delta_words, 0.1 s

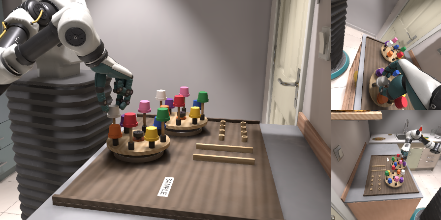R -134 215 829, 1 100 0, 67 -1 74, 32, tips 15 23 124, 24 69 126, 6 70 125, -10 42 58, -22 41 53. Base. Camera 350, 0 26 96, 100 0 0

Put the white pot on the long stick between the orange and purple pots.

R right 0 open 8t500497500i500505500m500504500r500498505l500499504 B500500500
